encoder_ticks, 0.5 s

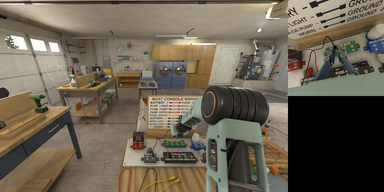R joints 17 29 8 107 13 9 -23, 656 -89 125, 58 -1 -81, -1 -100 1, 11. Torso joints 325. Base. Camera 13 136 683, 94 1 -34, 1 -100 0
2238,2377,2136,3269,2197,2150,1788,11,325,0,0,2048

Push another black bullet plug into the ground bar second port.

2273,2417,2177,3283,2199,2085,1765,5,325,0,0,2048
